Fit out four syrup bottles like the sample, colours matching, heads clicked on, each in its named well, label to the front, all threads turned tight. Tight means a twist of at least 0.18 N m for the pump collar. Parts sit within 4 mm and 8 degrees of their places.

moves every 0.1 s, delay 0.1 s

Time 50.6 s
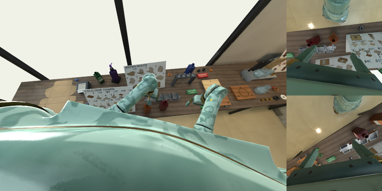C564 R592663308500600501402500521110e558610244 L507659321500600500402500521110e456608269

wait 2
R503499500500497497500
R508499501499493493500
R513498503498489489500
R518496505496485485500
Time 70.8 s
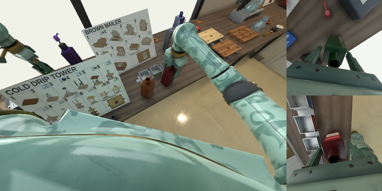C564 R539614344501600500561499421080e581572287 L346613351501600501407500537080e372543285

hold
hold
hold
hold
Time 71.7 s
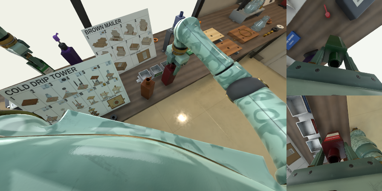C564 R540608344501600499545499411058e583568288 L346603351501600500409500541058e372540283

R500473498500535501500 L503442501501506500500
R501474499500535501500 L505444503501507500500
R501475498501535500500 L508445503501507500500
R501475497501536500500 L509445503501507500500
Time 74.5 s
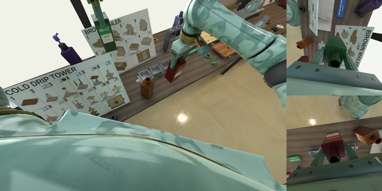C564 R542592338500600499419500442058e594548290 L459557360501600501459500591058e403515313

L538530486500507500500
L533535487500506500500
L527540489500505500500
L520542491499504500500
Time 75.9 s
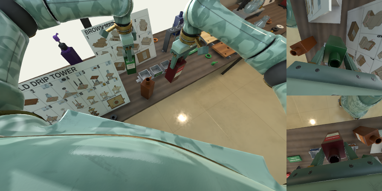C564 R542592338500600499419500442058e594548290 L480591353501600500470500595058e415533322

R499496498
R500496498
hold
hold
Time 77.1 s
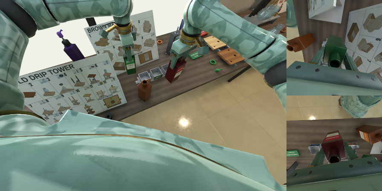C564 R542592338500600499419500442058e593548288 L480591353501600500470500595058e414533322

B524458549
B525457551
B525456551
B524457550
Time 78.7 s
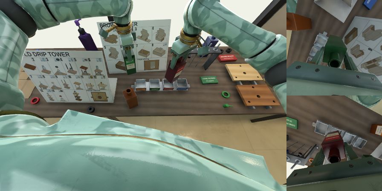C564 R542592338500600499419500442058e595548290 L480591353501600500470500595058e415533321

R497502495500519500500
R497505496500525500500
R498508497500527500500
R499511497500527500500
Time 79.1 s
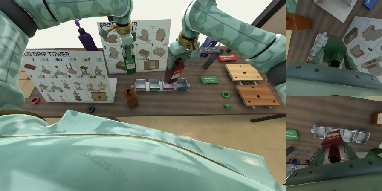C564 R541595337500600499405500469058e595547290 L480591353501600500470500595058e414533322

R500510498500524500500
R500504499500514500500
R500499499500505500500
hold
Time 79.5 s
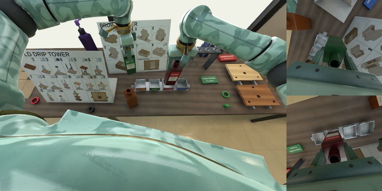C564 R541599337500600499400500497058e595547290 L480591353501600500470500595058e414533321

hold
R501503498e500508498
R501508498501500500500e500512497
R501511498e500509498
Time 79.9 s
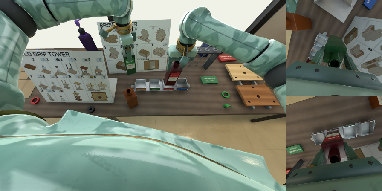C564 R541601336500600499400500497058e595549289 L480591353501600500470500595058e415533322

R500511499
R500515499
R500518499
R500516499
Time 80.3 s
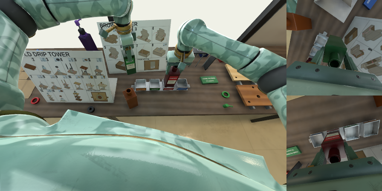C564 R541609337500600500400500497058e595554288 L480591353501600500470500595058e415533321

R499510498
R499503498
hold
hold
R500501499500500500512
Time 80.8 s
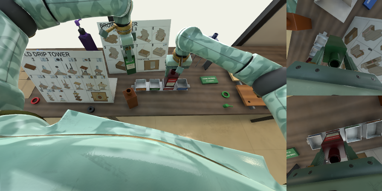C564 R541613337500600500400500497058e594557288 L480591353501600500470500595058e415533322

hold
hold
hold
hold
hold
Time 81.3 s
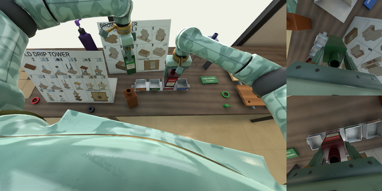C564 R541613337500600500400500497070e594557288 L480591353501600500470500595058e415533322

R500490499
R500473499
R503460499 L508497495500502500500
R508454498 L523497489500505500500
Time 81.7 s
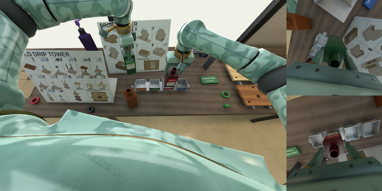C564 R541606337500600500400500497070e595554288 L480591353501600500470500596058e415533322

R517455496 L537497483500508500500
R527463494 L545498480500509500500
R537473492500498500500 L547499479500510500500
R545484491500495500500e529496479 L547501479500510500500
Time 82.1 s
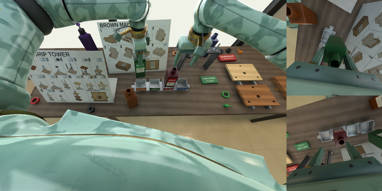C564 R550588335500600500400500497070e602541287 L497591346500600500482500598058e426533325

R548493491499488500500e528505476 L544504480500509500500
R550499490499477499500 L539509482500509500500
R550502491500470499494 L528510487500506499500
R549504491500467499500 L514509492500502499500
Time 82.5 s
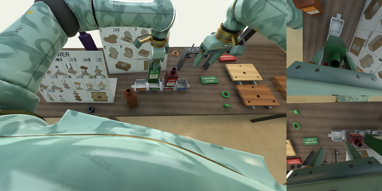C564 R572586331500600500404500471068e614542277 L515595338500600500496500600058e443535326

R549506490500465499500 L504505497
R549508490500465500500 L500501499
R549510491500466500500e512517476 L500498500
R548513491500466499500e509518478
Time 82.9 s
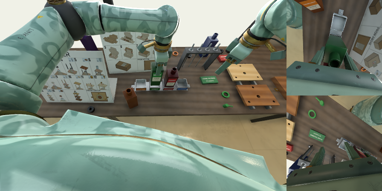C564 R594589328499600500432499427064e623548265 L518598337501600500497500600058e446538326

R547516491500465499500e507517480
R545519491500465499500
R543525491500467499500
R540530492500471499500
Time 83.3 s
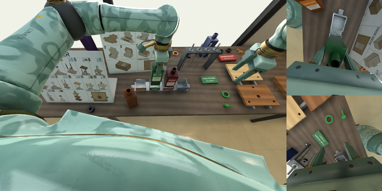C564 R615597324500600499478499402064e626555255 L518598337501600500497500600058e446538326

R535534494501480499500
R530539495501490500500
R524543495
R517545497
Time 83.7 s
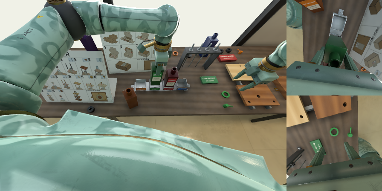C564 R630613322499600499503499400064e626563250 L518598337501600500497500600058e446538326

R511544498
R505541499
R501530500
R499513501
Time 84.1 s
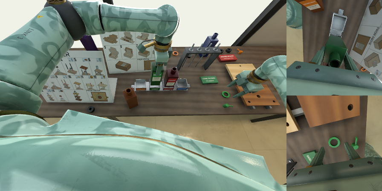C564 R635632321499600499503499400064e622571250 L518598337501600500497500600058e446538326

hold
R499499500500500499500
hold
R498504500 L500500499
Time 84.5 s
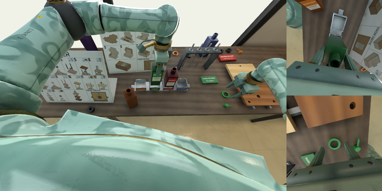C564 R635633321500600500503500400064e621572250 L518598337501600500497500600058e446538326

R497512500 L501505499
R498516499 L501509500500501501500
R499515499 L500511500
R500512499 L500513499
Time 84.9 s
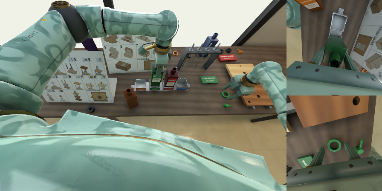C564 R634639321500600500503500400064e620574251 L518602337500600500498500600058e447539326

R499508500 L499518498
R499504500 L499518499
L499513499
L500507499
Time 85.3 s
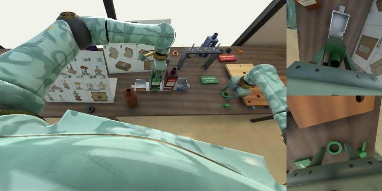C564 R634642321500600500503500400064e619575251 L518610337500600500498500600058e448545325

hold
hold
hold
R500501499500500500479
hold
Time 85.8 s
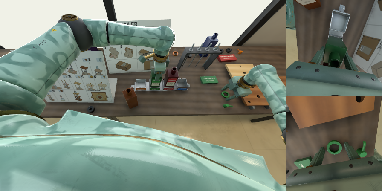C564 R634642321500600500503500400064e619575252 L518611337500600500498500600058e448546325

hold
hold
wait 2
R498481500 L500501500500499500512
R495460501
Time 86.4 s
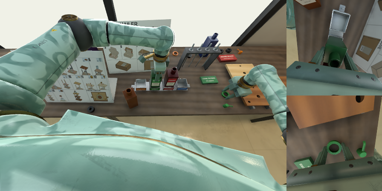C564 R634641321500600500503500400045e620574251 L518611337500600500498500600058e448546325

R490450501500500500497
R483449502 L499496499
R475451503 L499481499
R469455504 L497465498
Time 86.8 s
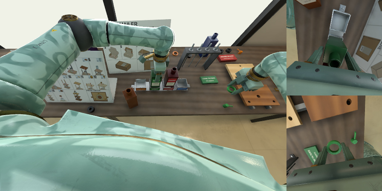C564 R629623322501600500503500400045e623569250 L518611337500600500497500600070e448546325

R462461504 L489464495
R457465505 L480470491
R453470506 L467476486
R451475506 L456481482
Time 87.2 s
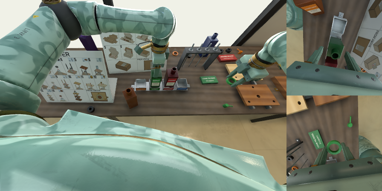C564 R611604324501600500503500400045e624561255 L512596334500600500497500600070e438535326

R449479506 L450486480
R448482506e488494524 L449491481
R447486506 L448496481
R447489507 L446498482499499501500
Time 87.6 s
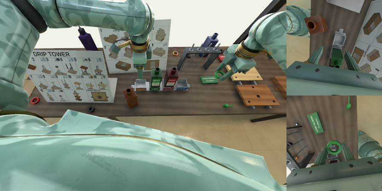C564 R592596326501600500503500400045e621558263 L493590327501600501497499600070e421531324

R447491507 L446500483499497501500
R447493507 L446501484499495501500
R446494507e473497528 L446501484499494501500
R447495506e470498527 L446501485500493501500
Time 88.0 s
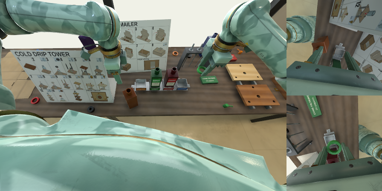C564 R568593329501600499503499400045e612555275 L470590320500600501493499600070e398531313

R447497506e468497526 L445501486500492500500
R447498507e464497525 L445502487499492500494
R447499507e462498523 L445503488499491501500
R447500507e460498520 L445503489500491501500
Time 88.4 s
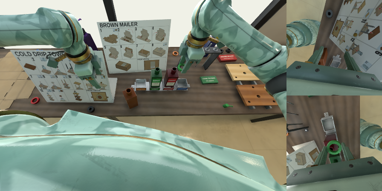C564 R544591332501600499503499400045e597553287 L446591313501600501481500598064e377532292

R449503506e459501517 L445503490500491501500
R454506505e461503513 L444504491500491501500
R469508504e473506506 L444505492499491501500
R485508502 L444505493499490501500
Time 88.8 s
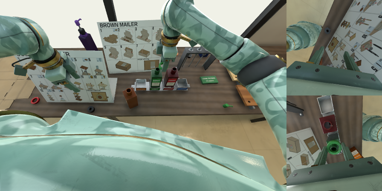C564 R522593335501600499503499400045e579553295 L422592309500600501468499595064e365535265

R495505500 L445506494500490501500
L445507496501491501500
L444508497500491501500e502504467
L444508497500490501500e503507473
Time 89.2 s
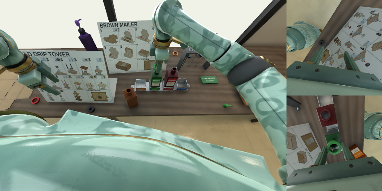C564 R518595336501600499503499400045e575555296 L398595307500600501455499589064e363536243

L445509498500490500500e503506480
L445511499500491501500e502504488
R500500500 L446514501500494501500e501506496
L446515502500496501500e500508501
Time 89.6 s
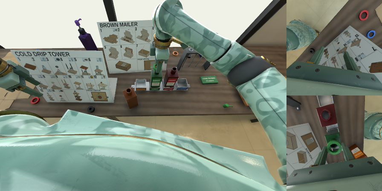C564 R518595336500600500503500400045e575555296 L373599305501600501442500582064e364538234

L447517502e499509505
L448520503e498507510
Re501501501 L450524504e499508515
L453528504e499508520
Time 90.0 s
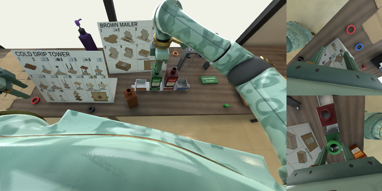C564 R518595336500600500503500400045e575555296 L350607306501600500439500580064e364541236

L458534504e499505524
L465539504e499505530
L475540503e501506527
L485535503
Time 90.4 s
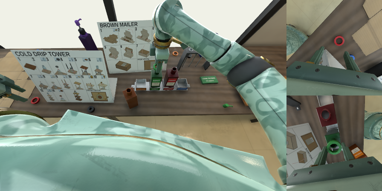C564 R518595336500600500503500400045e575555296 L332622308501600500439501580064e364544247

L493520501
L497505500
hold
hold
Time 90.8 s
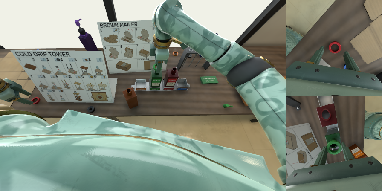C564 R518595336500600500503500400045e575555295 L328633309501600501439500580064e364546254

hold
hold
R501500500
R501500501 L501500500
hold
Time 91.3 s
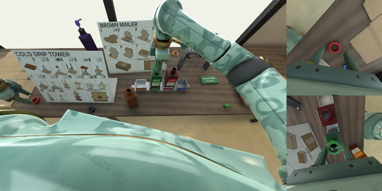C564 R518596336500600500503500400045e575555295 L328633309500600501439500580064e364546254

hold
hold
R501503500 L499501500501489500500
R501507500 L499503500501477500500
R501508500 L499504500500473500500e500490509
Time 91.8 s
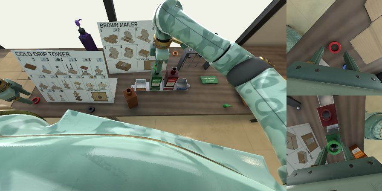C564 R518596337500600500503500400045e575556295 L328633309500600501434499575064e364545254

R500507500 L499504500500473500500e500487512
R500507500 L500503500500473500500e500489512
R500507500 L500504500500475500500
L500506500500485500500
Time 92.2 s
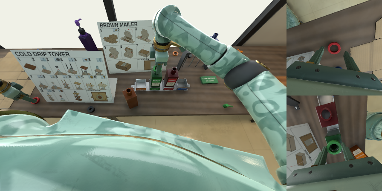C564 R518600337500600500503500400045e575559294 L328635309500600501407499537064e364541260

R500501499501500500500 L500508500500495500500
L500510500
L500511499
L500509500
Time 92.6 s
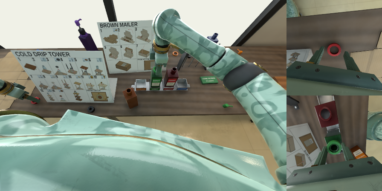C564 R518601337500600500503500400045e575559294 L328639309500600501404500529064e365540264

L499507500
hold
L500501499500500500479
hold
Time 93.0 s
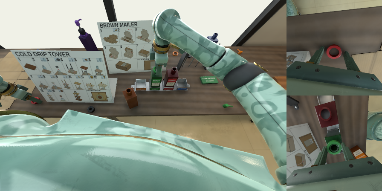C564 R518601337500600500503500400045e575559294 L328642309500600501404500529064e366540269

R500500500
hold
hold
hold
R500507500 L501488500500501500500
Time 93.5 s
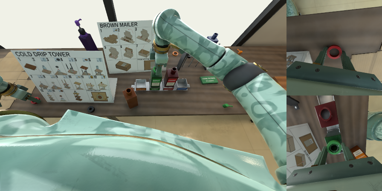C564 R518601337500600500503500400045e575560294 L328642309500600501404500529044e366540269

R500514500e499505499 L501474500500502500500e493495473
R500513499e498510497 L500465500500503500500e494492472
R501509499500500500500 L499462500500504500500
L499467501500504500500
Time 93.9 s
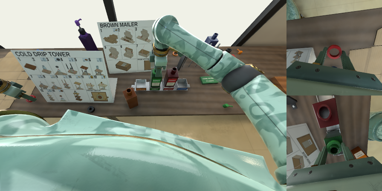C564 R518605337501600500503500400045e575562293 L328632309501600501405500532044e364538260

R500501500500500500512 L499475500500503500500
L499486499
hold
L500499500
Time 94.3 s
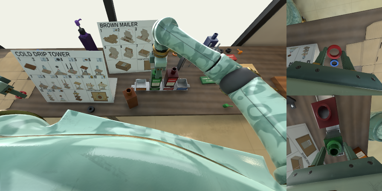C564 R518606337500600500503500400057e574563293 L327621309500600502407500536044e363536254

hold
hold
R501498499
R502484499
R506468499
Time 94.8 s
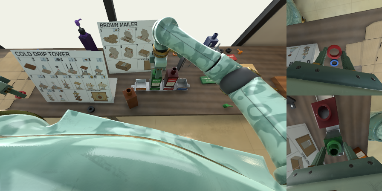C564 R518606336500600500503500400057e574563293 L327621309501600501407500536044e363536253

R516460498
R526460496
R536466494500503500500
R543473494500506500500e536481490
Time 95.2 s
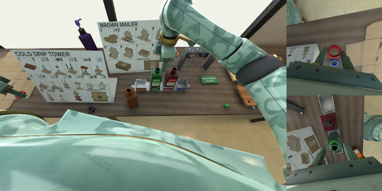C564 R527588335501600501503501400057e586549294 L327621309501600501407500536044e363536253

R547480493499509500500e537486486
R548484493499512500523e537487483
R549488493499514500500e535490480
R551491493499514500500
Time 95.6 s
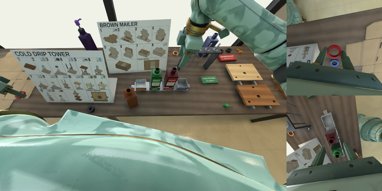C564 R547580332500600500487500401080e603543286 L327621309501600501407500536044e363536253

R551494492500513499500
R551495492500513499500
R551496493499510500500
R551498493499507500500
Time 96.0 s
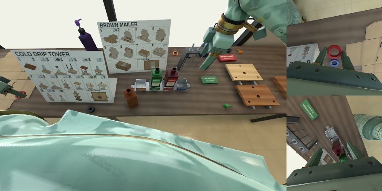C564 R567578330501600500469500405080e613541278 L327621309501600501407500536044e363536254

R550499493500504500500e520504475
R548499493
R541500493
R531500495
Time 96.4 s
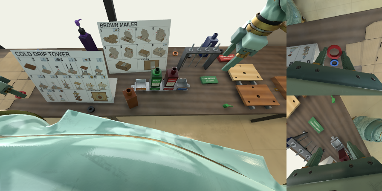C564 R589577327500600500463500407080e623542266 L327621309501600501407500536044e363536254

R517500498
hold
hold
hold
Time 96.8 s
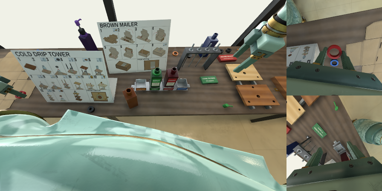C564 R598577326500600500463500407080e626542262 L327621309501600501407500536044e363536254

B500499501
B500495506
B500488516
R501500499 B500479528
